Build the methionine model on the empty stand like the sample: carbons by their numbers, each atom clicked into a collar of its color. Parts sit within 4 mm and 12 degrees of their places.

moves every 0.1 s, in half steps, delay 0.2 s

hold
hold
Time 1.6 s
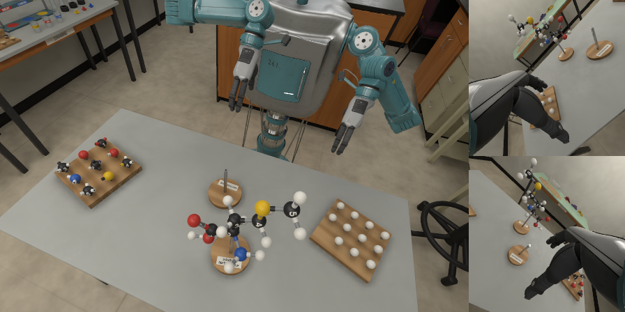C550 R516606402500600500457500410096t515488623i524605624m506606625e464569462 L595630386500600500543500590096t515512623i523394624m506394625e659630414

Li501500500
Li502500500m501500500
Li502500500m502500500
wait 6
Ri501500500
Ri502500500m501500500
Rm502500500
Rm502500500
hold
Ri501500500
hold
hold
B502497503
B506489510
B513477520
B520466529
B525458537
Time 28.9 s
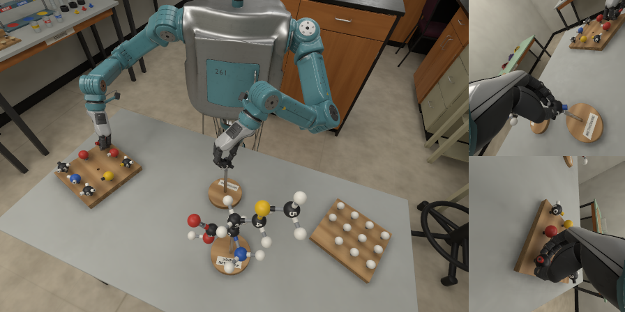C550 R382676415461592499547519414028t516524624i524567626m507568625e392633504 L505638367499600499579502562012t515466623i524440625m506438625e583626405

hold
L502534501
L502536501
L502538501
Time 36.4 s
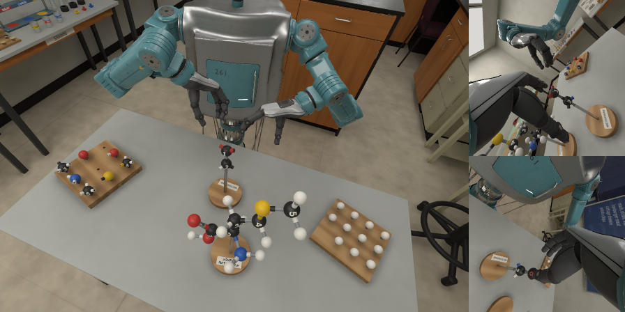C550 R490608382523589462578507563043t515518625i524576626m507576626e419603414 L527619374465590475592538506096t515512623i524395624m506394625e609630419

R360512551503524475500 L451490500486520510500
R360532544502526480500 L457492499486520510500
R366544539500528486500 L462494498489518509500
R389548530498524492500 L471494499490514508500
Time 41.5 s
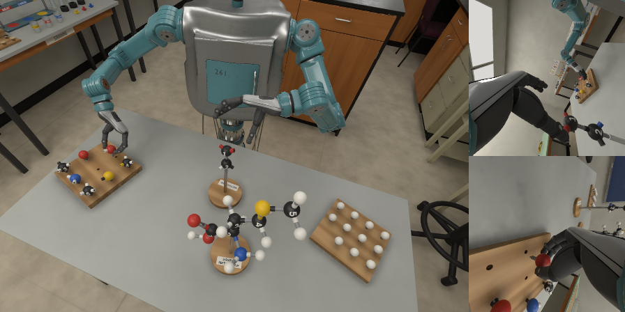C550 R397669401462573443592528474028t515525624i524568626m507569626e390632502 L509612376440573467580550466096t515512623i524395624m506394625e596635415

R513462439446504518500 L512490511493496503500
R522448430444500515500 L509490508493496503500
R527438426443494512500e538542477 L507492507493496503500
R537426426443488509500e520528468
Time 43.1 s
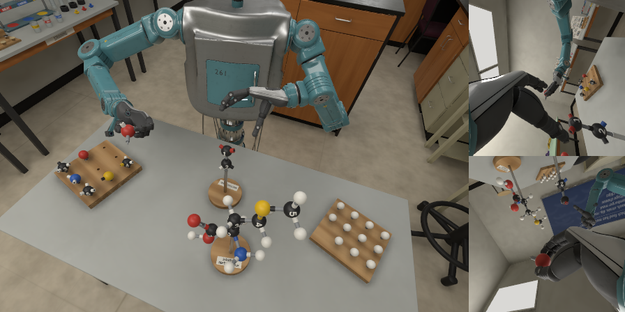C550 R444604363510453412599512504028t515526624i524568626m507569626e380616468 L513609379440569459580550466096t515512623i524395624m506394625e600636419

R585500535491446523500
R575518535497446525500
R563532532501448527500
R552542524503450531500t502509498
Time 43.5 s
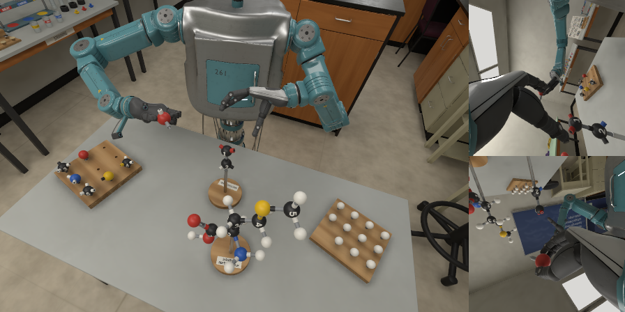C550 R465601370548450428588528540028t514525625i524568626m507569626e381609457 L513609379440569459580550466096t515512623i524395624m506394625e600636419

R545546516506452533500
R539546507509456536500
R536542501510462534500e538472434
R535532495508470530500e539470440
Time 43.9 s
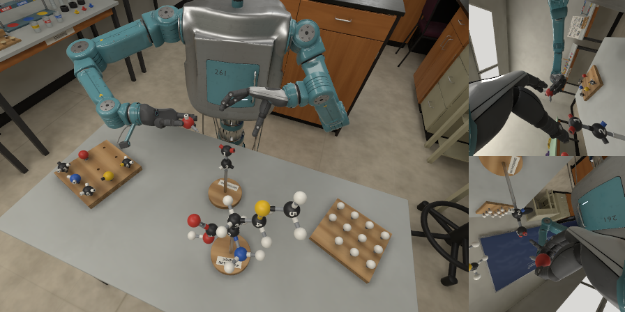C550 R477611375580467450560542568028t515525625i524568626m507569626e385605445 L513609379440569459580550466096t515512623i524395624m506394625e600636419

R533522491508478527500
R534518490505486521500
R532516488504492512500
R522512493501496506500
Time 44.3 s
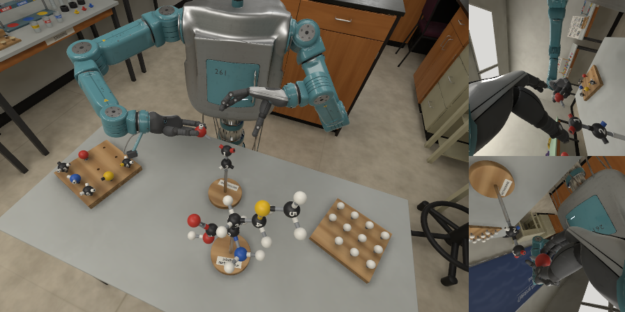C550 R484618375593488466535548580028t515525625i524568626m507569626e393599432 L513609379440569459580550466096t515512623i524395624m506394625e600636419

hold
hold
hold
hold
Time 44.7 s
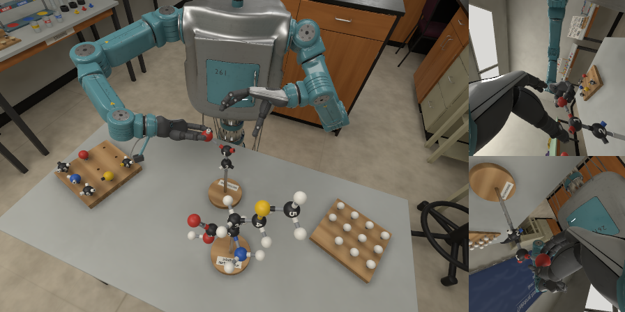C550 R488620374595492469531549582028t515525625i524568626m507569626e397598428 L513609379440569459580550466096t515512623i524395624m506394625e600636419

R501498498505500496500
R503500499509502494500
R504500498
R503500499
R503502499
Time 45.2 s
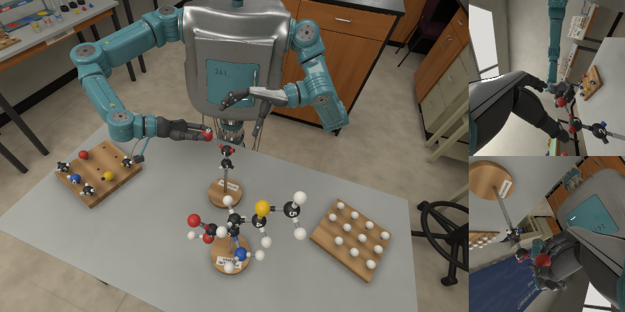C550 R488620373594491468533545583028t515525625i524568626m507569626e397599428 L513609379440569459580550466096t515512623i524395624m506394625e600636419

R503502499
R504502498
R506502499
R507504497
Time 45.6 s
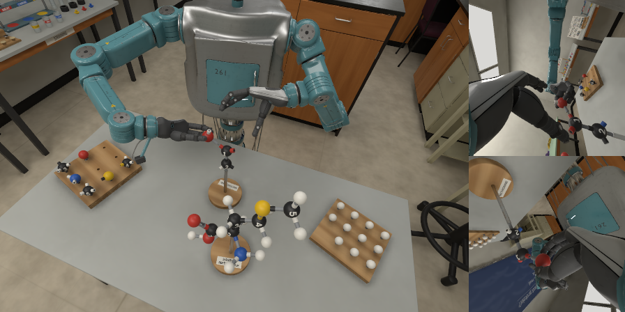C550 R489620373594490467533545583028t515525625i524568626m507569626e398600428 L513609379440569459580550466096t515512623i524395624m506394625e600636419

R507506497499500497500
R503510499497500491500
R496512502493500483500
R494510501
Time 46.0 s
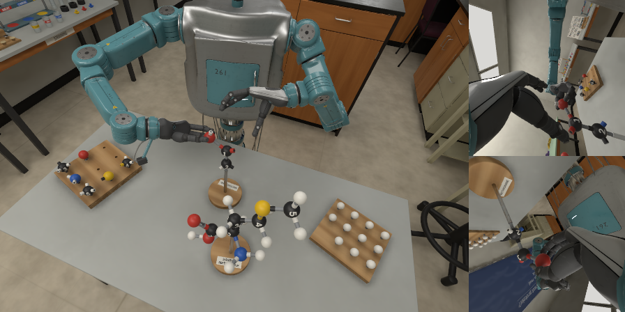C550 R490621373594490468534544583028t515525625i524568626m507569626e399600427 L513609379440569459580550466096t515512623i524395624m506394625e600636419

hold
hold
R500500500500500500500
R500500500
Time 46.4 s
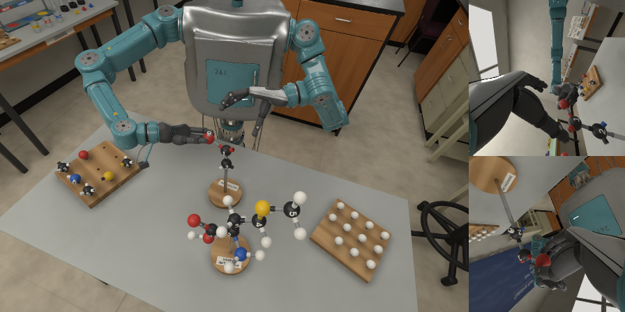C550 R489622373593481468537545582028t515525625i524568626m507569625e399604428 L513609379440569459580550466096t515512623i524395624m506394625e600636419

hold
hold
hold
Rt502507498i499496499m500497499 L494508498497498501500
Rt501502500i500499500m500499500 L485516497493494500500
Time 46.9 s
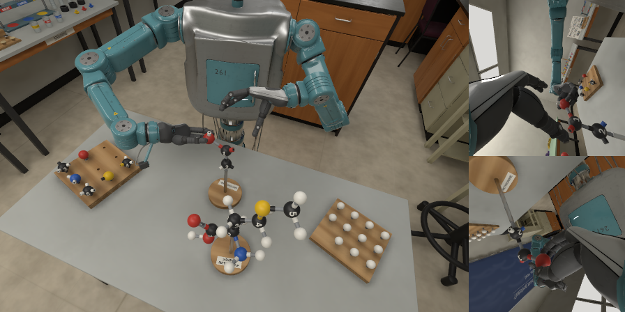C550 R490622373593481468537545582028t515525625i524568626m507569625e399604428 L513609379440569459580550466096t515512623i524395624m506394625e600636419

Rt500499500i500501500m500501500 L478524497488492499500
Rt500499500i500502500m500502500 L476528496487492501500
Rt500499500i500502500m500502500 L477528494490494500500
Rt500498500i500503500m500503500 L478524492492494502500
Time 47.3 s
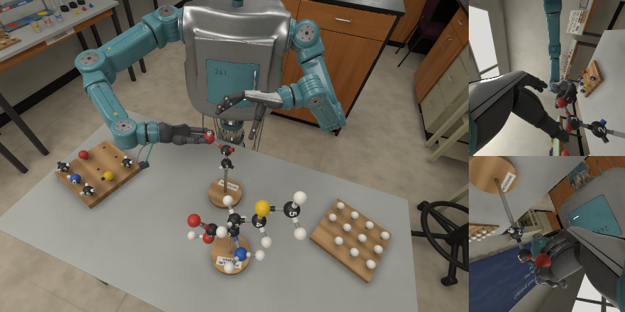C550 R490622373593481468537545582031t515524625i524569626m507570626e399604428 L510612378442566453581548466096t515512623i524395624m506394625e599638420

Rt500495500i500506500m500505500 L478522492493494500500
R499500502t500494500i500506500m500505500 L481520492493496500500
R489502505 L485518490
R478504507 L488514489497498501500
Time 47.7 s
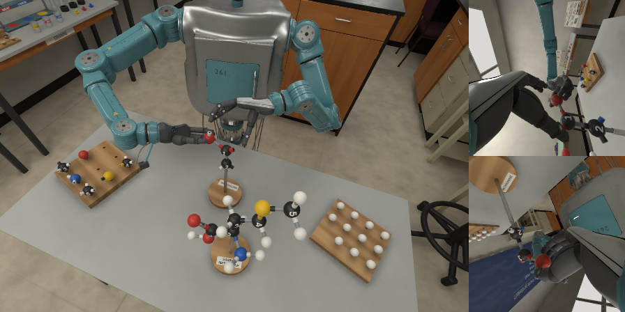C550 R490622373593481468537545582038t515521625i524574626m507574626e399604428 L505617376444563446583546467096t515512623i524395624m506394625e597642423

R473506508t501500500 L493508493
R472506512 L498504499500500500500
R472506522i499499500 Le494506501
R475506536 L500500500
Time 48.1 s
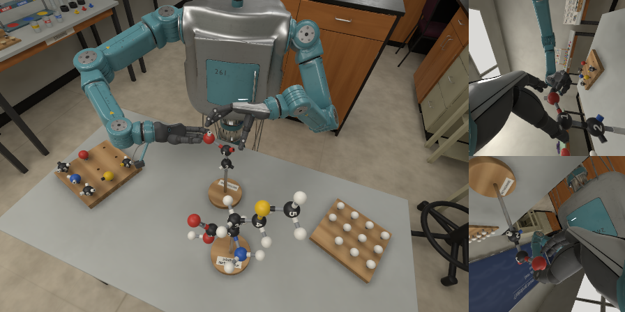C550 R485623375593481468537545582044t515518625i524576626m507576626e397604430 L503620375444562445583545467096t515512623i524395624m506394625e595643423

R480504554
R485502567e461490549
R491502572e464488548
R496502565
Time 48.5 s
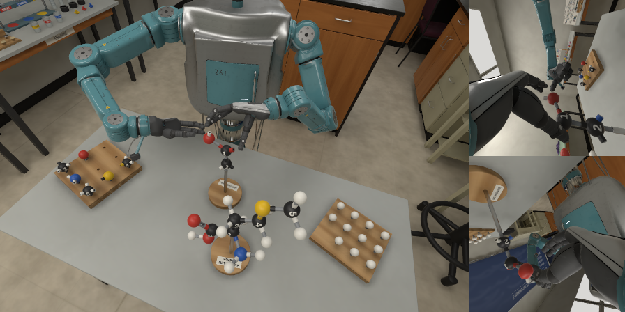C550 R480624383593481468537545581043t515518625i523575626m507576626e391605437 L503620375444562445583546467096t515512623i524395624m506394625e594644423

R499502540
hold
hold
R500500500
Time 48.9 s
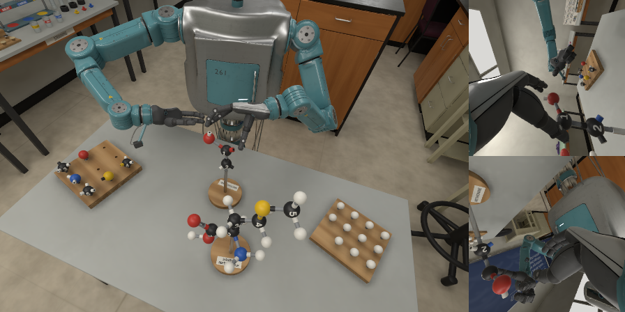C550 R480625394593481468537545581043t515518625i523575626m507576626e385603445 L503620375444562445583546467096t515512623i524395624m506394625e594644424

hold
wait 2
L490508493499500497500
L483516486498502496500
L480520484
